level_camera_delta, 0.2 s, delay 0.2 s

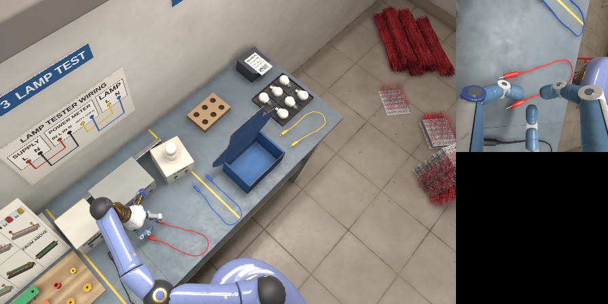R -181 1351 356, 56 82 5, 50 -29 -82, 26, tips 0 -21 133, 18 10 133, -18 10 133. Base. Camera 1437, 6 90 44, 100 -7 0

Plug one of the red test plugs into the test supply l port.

R504502485501446500501t500500500i500500500m500500500 B500500500
